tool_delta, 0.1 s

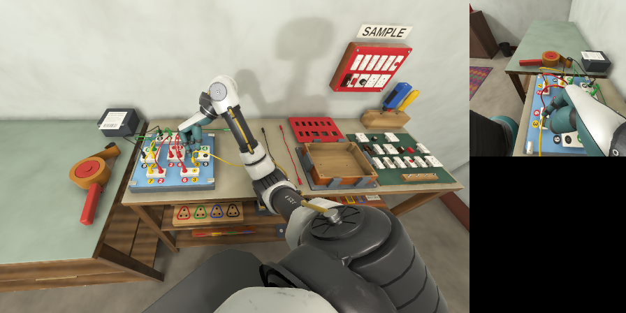R -116 441 375, 3 85 -53, -97 15 20, 0, tips 14 36 126, 18 51 125, 7 45 66, -10 41 59, -22 41 53. Base. Head -38 46. Camera 578, 4 77 64, 100 -5 0

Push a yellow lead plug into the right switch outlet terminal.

R500500502t502514496i501491497m500500500r500500500l500500500 B500500500
